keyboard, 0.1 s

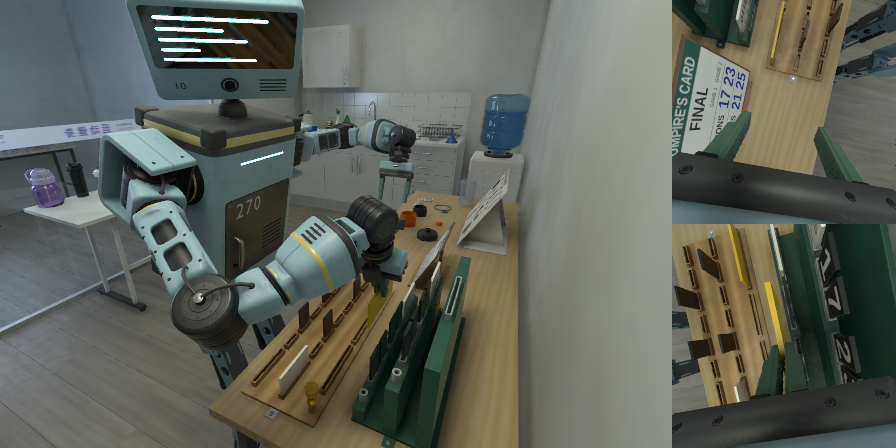R 97 418 625, 16 94 31, 89 0 -45, 5. L 192 358 1095, -16 94 -31, -89 0 45, 77. Base. Camera 632, 0 38 92, 100 1 0

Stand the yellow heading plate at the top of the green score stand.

R> d20 r12 w2 x5
